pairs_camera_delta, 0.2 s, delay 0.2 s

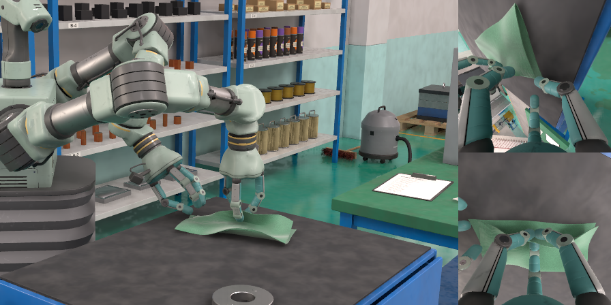R 26 129 1629, 0 95 32, 68 24 -69, 2, tips 0 -8 147, 7 4 146, -10 5 147. L -84 119 1682, 59 81 -6, -80 59 13, 43, tips 0 8 147, 39 -23 147, -31 -18 146. Camera 1637, 3 -97 -23

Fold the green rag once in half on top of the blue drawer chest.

R: position x=+0 y=+0 z=+0 grip=-2 thumb thumb_x=+0 thumb_y=+2 thumb_z=-1 index index_x=-2 index_y=-1 index_z=-1 middle middle_x=+5 middle_y=-3 middle_z=-3 | L: position x=-33 y=-32 z=+32 rotation rx=+0.0 ry=-0.1 rz=+0.0 grip=-1 thumb thumb_x=+0 thumb_y=+0 thumb_z=+0 index index_x=+1 index_y=+1 index_z=+0 middle middle_x=+0 middle_y=+0 middle_z=+0
